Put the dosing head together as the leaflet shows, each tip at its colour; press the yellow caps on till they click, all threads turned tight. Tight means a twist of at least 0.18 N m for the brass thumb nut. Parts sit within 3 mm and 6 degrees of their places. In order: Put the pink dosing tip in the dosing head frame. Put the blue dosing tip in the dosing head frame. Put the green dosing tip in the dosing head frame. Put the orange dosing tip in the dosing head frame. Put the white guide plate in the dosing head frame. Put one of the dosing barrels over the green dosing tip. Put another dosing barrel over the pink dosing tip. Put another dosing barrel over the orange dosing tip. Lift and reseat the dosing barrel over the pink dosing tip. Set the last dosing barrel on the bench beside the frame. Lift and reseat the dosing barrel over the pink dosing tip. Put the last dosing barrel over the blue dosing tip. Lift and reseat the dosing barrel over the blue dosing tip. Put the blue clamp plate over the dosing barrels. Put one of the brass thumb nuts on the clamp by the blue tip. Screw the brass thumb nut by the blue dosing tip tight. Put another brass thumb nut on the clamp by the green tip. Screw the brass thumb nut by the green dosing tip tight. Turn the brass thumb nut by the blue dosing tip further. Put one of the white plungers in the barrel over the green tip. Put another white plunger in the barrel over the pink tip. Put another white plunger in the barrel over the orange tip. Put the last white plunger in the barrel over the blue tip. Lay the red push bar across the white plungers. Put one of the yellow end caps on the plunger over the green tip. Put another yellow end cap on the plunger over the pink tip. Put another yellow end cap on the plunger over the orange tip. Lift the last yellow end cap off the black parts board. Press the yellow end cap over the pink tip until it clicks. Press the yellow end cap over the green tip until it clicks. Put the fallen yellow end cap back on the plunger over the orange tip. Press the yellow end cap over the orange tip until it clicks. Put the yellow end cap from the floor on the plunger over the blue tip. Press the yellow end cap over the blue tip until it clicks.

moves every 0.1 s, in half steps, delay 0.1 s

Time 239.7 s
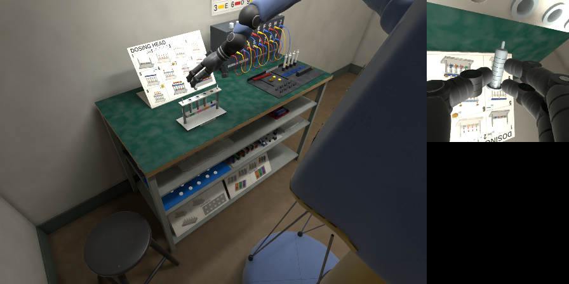C544 R475625489428569511458470414012t500482676i515517677m485516678e625518528

R521482485523480515500e556524509
R523482483523480515500e556526507
R523484483525480515500e558532507
R523484481525480517500e562540507
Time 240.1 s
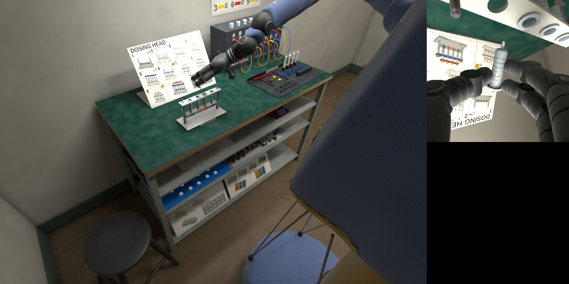C544 R480621486420558511475484405012t500482676i515517677m485516678e635523529

R525484481525482517500
R529484482525484515500
R531486478527484516500
R533490478527484516500e572568502
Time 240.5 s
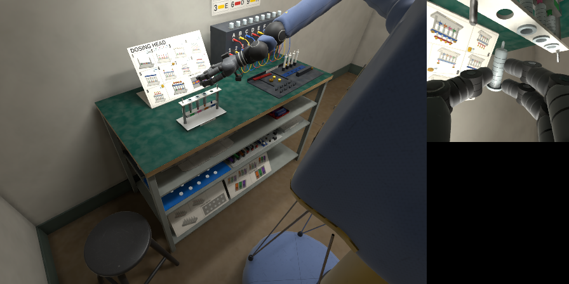C544 R486617482412546511488501401012t500482676i515517677m485516678e647531530

R529504484519490513500e564582500
R523516489514494509500e550574499
R512514495e528540498
R502502496502498502500t500508497i500495499m500494498e516516499
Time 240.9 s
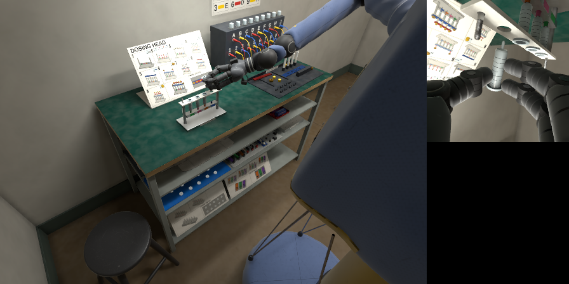C544 R492619480409540511493512401012t500482676i515517677m485516678e656544530

Rt500507498i500496499m500495499e508506498
hold
hold
R502502500500500502500
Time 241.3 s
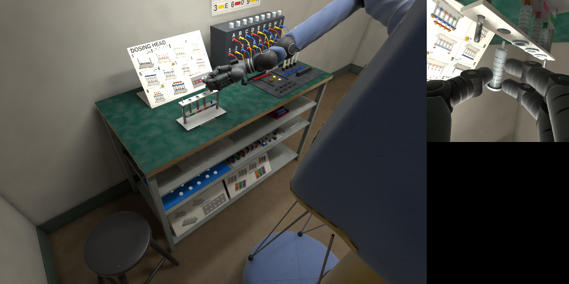C544 R492619480409539511493512401012t500482677i515517678m485517679e657544530

R504508500502500504500
R506512500
R506514498
R504512496
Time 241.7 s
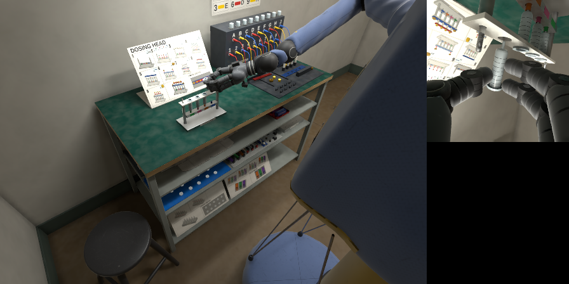C544 R493622481408538511493513401012t500482677i515517678m485517679e659548530

R504508496
R502504496
R502502496
R500500496
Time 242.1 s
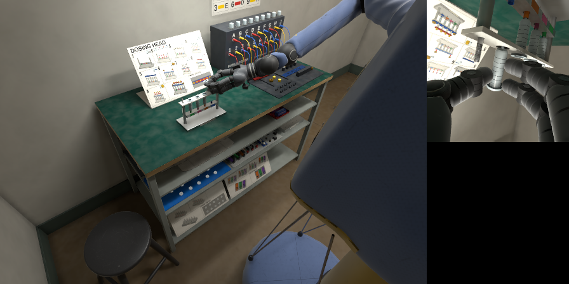C544 R493624480408538511493513401012t500482677i515517678m485517679e659550530

hold
hold
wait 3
R502500496
hold
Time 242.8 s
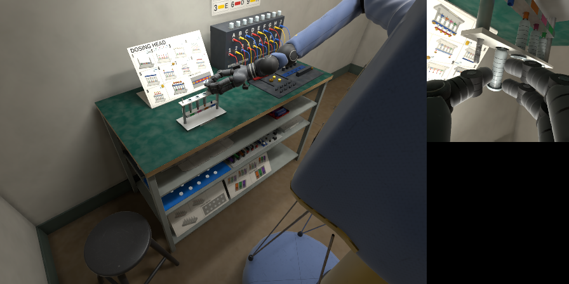C544 R493624480408538511493513401012t500482677i515517678m485517679e659550530

R502502498
R502502498
R502502496
R500500496
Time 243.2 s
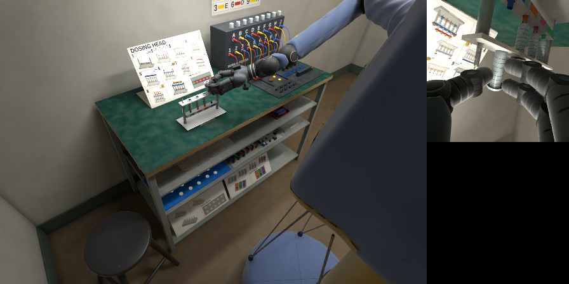C544 R494625480408538511493513401012t500482677i515517678m485517679e660551530

R500500498
R500500498
hold
R500498496
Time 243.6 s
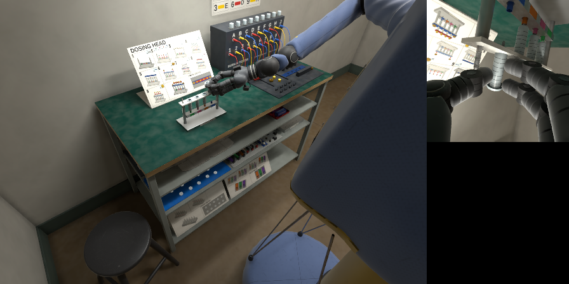C544 R494626480408538511493513401012t500482677i515517678m485517679e660551529

Re500492500
hold
hold
hold
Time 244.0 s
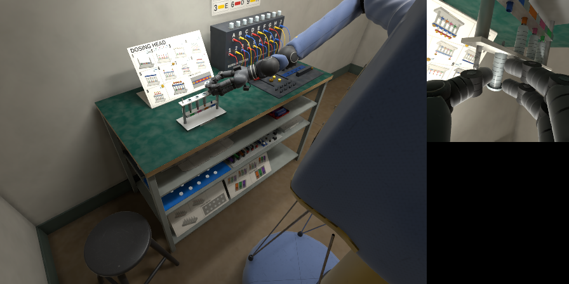C544 R494626480408538511493513401012t500482677i515517678m485517679e659550530

Rt500503499i500498500m500497499
Rt500499500i500499500m500500501
Rt500498500i500501500m500502500
Rt500497500i500503500m500503500
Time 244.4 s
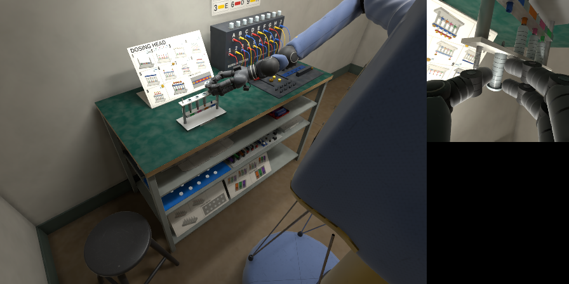C544 R494626480408538511493513401014t500481677i515518678m485517679e659550530

Rt500497500i500504500m500504500
Rt500493500i500508500m500508500
Ri500505500
Ri500504500m500504499
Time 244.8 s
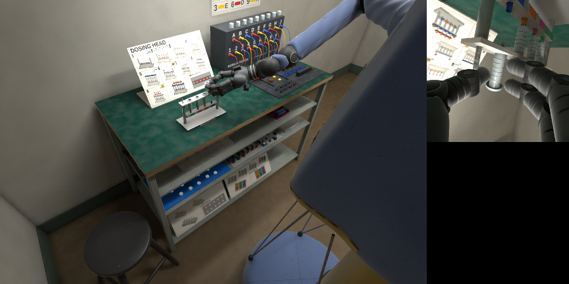C544 R494626480408538511493513401025t500475677i515523678m485523679e659550530

hold
hold
R510494497
R528486494
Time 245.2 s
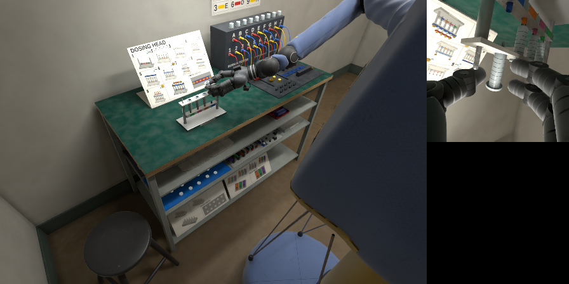C544 R495626480408538511493513401030t500473677i515526678m485525678e660550529

R536476492500498494500
R532468492503496482500
R518468493505494474500e500426496
R504470496508494468500e486432499
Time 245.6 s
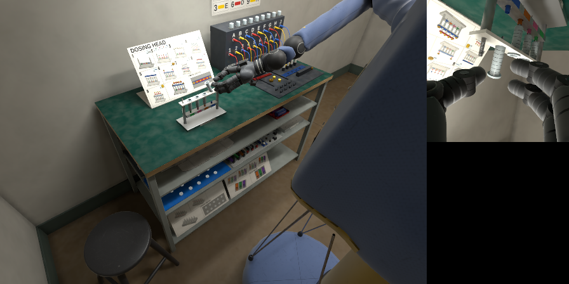C544 R502620479412547509497515401030t500472677i515526678m485525678e665540528

R498470500508494466500e464442502
R496470502508494464500e444426501
R492470502508492462500e424404498
R488474499508490462500
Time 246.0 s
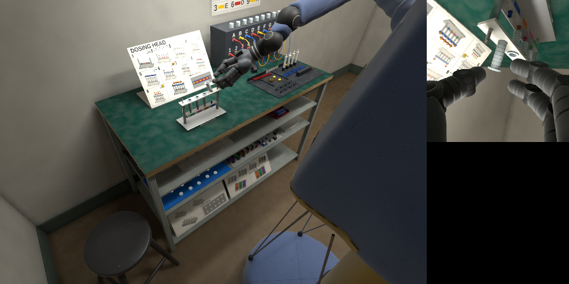C544 R501615479426567508508520402030t500472677i515526678m485525678e654524528

R486472499506490462500
R486476501506492460500
R484478501506490462500
R480480501504490462500
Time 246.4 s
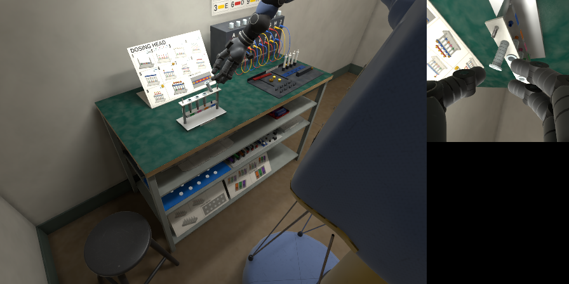C544 R499611480445584506521520404030t500472677i515526678m485525678e636506525

R480480501504490462500
R480482499504488462500e407438471
R478484499502488464500e406446467
R478484499500488466500e410458467
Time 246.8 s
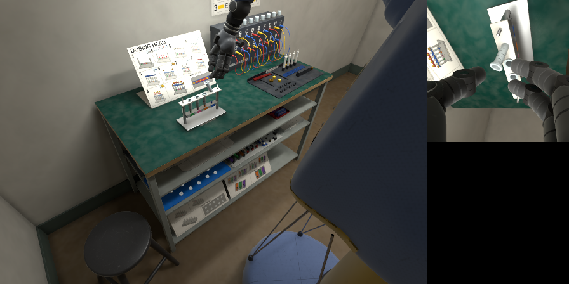C544 R495608480469595503534514407030t500472677i515526678m485525678e616492519

R478486501500486464500e404464463
R476490501500486464500e398470460
R474492501500488466500e396474456
R476492501498488466500e395464442
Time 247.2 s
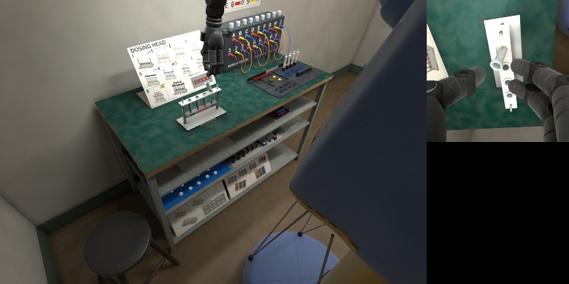C544 R491607481495600500546502411030t500472677i515526678m485525678e595485510

R476492501498486466500e389466434
R474494499496486468500e387482434
R472498498496486466500e382498431
R472504502496486466500e376510425
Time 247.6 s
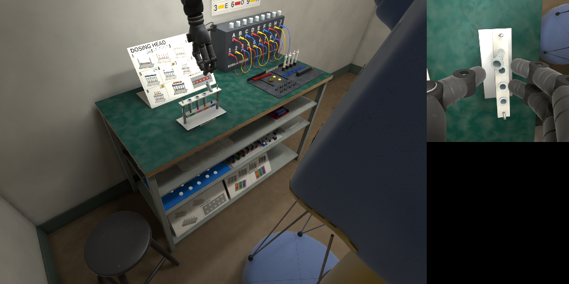C544 R486606481521598497554486417030t500472677i515526678m485525678e571480495

R474510501494488470500e382512421
R488520497495492476500e408506429
R500520496499494484500e435502444
R504510496e466502470
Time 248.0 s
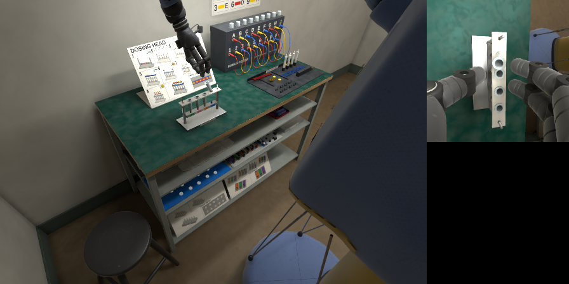C544 R483610482539592495556472422030t500472677i515526678m485525678e551480481

hold
hold
R500498498500500500500
hold
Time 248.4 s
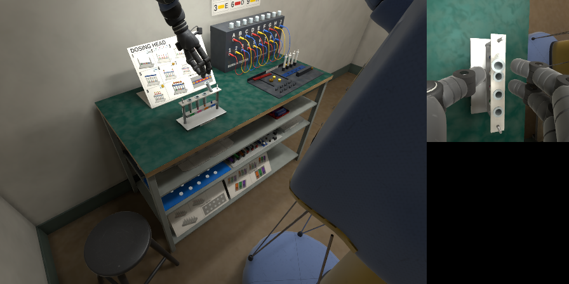C544 R484610482539592495556472422030t500472677i515526678m485525678e550480480

R498498496
hold
hold
R506514494500500498500
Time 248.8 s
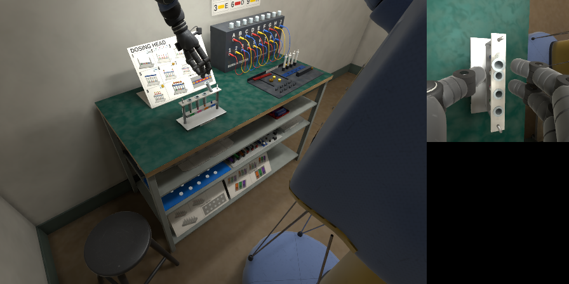C544 R483610482539592495556472422030t500472677i515526678m485525678e550480480

R512532493498500496500
R514534493
R510522495
R508512494
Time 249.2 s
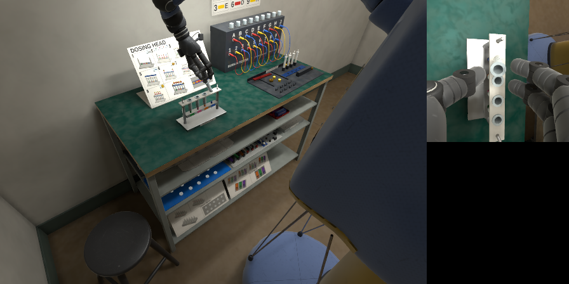C544 R486617481541591494555470422030t500472677i515526678m485525678e550484482

R506506496
R504502496
hold
hold
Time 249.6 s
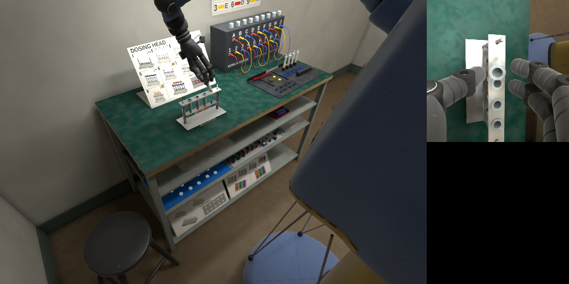C544 R487618481541591494555470422030t500472677i515526678m485525678e550485483

Rt500504500i500497500m500497500
R500498498t500506500i500495500m500495500
Rt500506500i500495500m500495500
Rt500506500i500495500m500495500
Rt500506500i500495500m500495500
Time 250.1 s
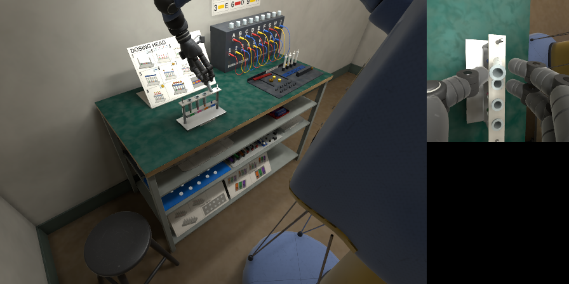C544 R487618481541591494555470422020t500478677i515521678m485521678e550485483

Rt500506500i500495500m500495500
Rt500506500i500495500m500495500
Rt500506500i500494500m500495500
Rt500506500i500494500m500495500
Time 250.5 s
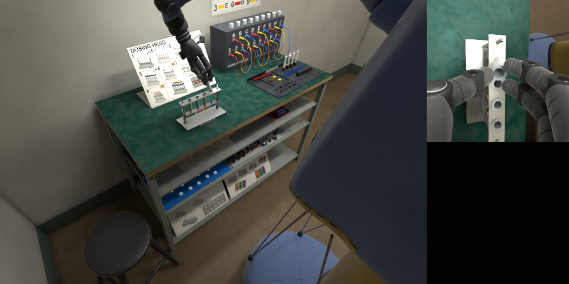C544 R487618481541591494555470422007t500486677i515516678m485515678e550485483

Rt500506500i500494500m500494500
Rt500504499i500498499m500500499
Rt500503498i500498498m500498498
Rt500505497i500497498m500497498
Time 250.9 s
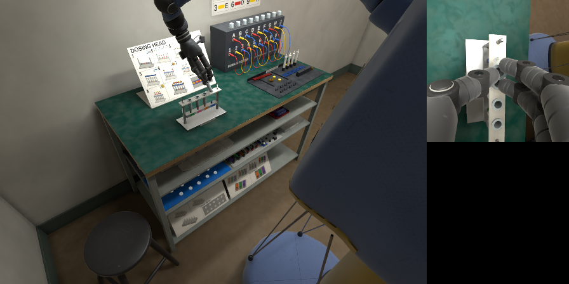C544 R487618481541591494555470422000t500491677i515511678m485512678e550485483

Rt500506497i500495498m500495498
Rt500505498i500496499m500496499
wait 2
R504496496502500506500i500496498
R510492497503498514500
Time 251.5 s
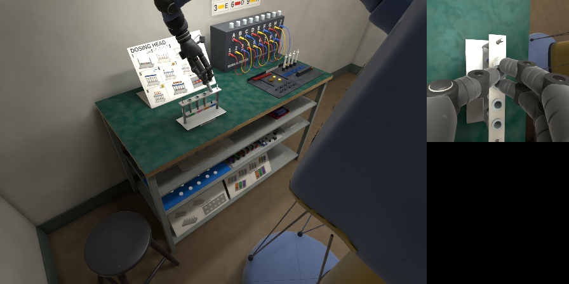C544 R487618481541591494555470422000t500491676i515511678m485512678e552484484

R520492497503498524500t500505497m500495498
R522492495504500530500
R518492495502502528500t500506497
R514494493501500524500i500496498
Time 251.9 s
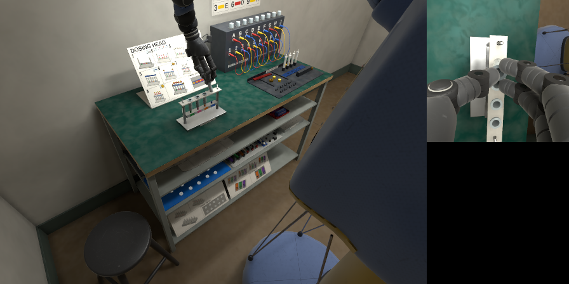C544 R490617481523597498560484422000t500491676i515511678m485512678e570481496

R510496493501500520500
R510496495503500520500
R514498497503500520500
R518498497501500520500e560504529
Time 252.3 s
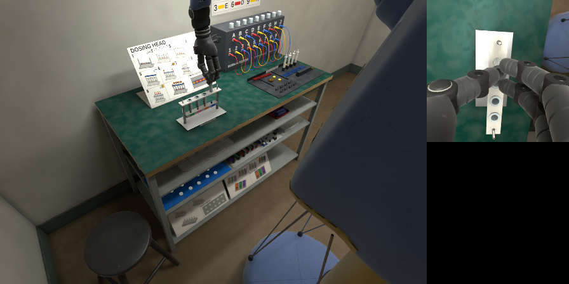C544 R493617480508600499562495422000t500491676i515511677m485512678e584482504

R512498497501500512500e539502518
R506496496
R500498498500500500500
R498498498
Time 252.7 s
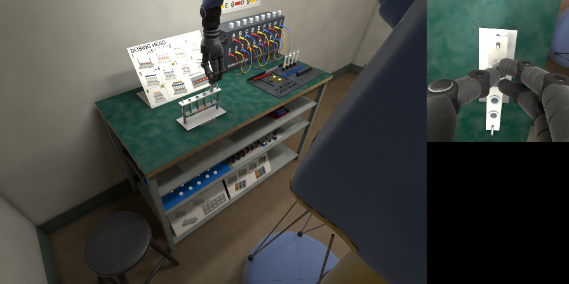C544 R495617480500600500562500422000t500495674i515509676m485509677e589481506

hold
Ri500498500
R500494498
R494486502t500497500i500501500m500501500
